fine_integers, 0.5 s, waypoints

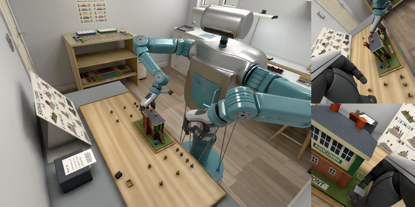R 457 -84 49, 2 19 -98, 100 -2 2, 9, tips 15 30 124, 15 64 126, 6 43 68. L 481 264 232, 0 0 -100, -35 94 0, 17, tips 15 -25 124, 15 -70 126, 7 -43 74. Base. Camera 844 542 680, -46 -66 -59, -84 54 4
45690,-8360,4873,-21516,-21088,-2245,876,1488,2977,12416,1505,6360,12574,643,4346,6798,48148,26408,23231,-5526,30887,16,1685,1498,-2463,12442,1509,-6951,12583,662,-4345,7408,0,0,0

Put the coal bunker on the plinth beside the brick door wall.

45701,-8363,7577,-21517,-21088,-2246,823,1485,3039,12417,1498,6278,12571,649,4334,7182,48147,26408,23231,-5526,30888,15,1671,1513,-2459,12439,1500,-6967,12581,659,-4342,7415,3,1,0
